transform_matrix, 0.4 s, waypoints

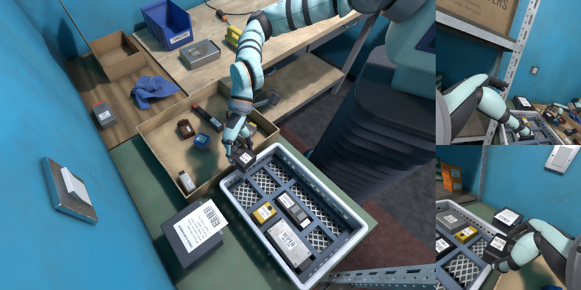R 486 -360 1023, 18 42 -89, 96 -28 6, 35, tips 13 6 105, 13 69 106, 5 38 53. L 489 72 1205, -17 -91 -37, -95 25 -18, 81, tips 13 10 103, 18 -89 104, 3 -89 105. Base. Camera 740 -234 1525, -42 -33 -84, -52 85 -7
right matrix: 0.222 0.958 0.181 0.486 0.865 -0.279 0.417 -0.360 0.450 0.064 -0.891 1.023; gripper: 0.035; thumb: 0.013 0.006 0.105; index: 0.013 0.069 0.106; middle: 0.005 0.038 0.053
left matrix: -0.256 -0.952 -0.168 0.489 -0.320 0.247 -0.915 0.072 0.912 -0.180 -0.368 1.205; gripper: 0.081; thumb: 0.013 0.010 0.103; index: 0.018 -0.089 0.104; middle: 0.003 -0.089 0.105
base: 0.000 0.000 0.000

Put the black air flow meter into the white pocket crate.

right matrix: 0.314 0.920 0.235 0.537 0.836 -0.385 0.390 -0.310 0.450 0.074 -0.890 1.006; gripper: 0.020; thumb: 0.014 0.026 0.103; index: 0.015 0.049 0.103; middle: 0.005 0.037 0.053
left matrix: -0.255 -0.952 -0.168 0.489 -0.319 0.247 -0.915 0.073 0.913 -0.180 -0.366 1.205
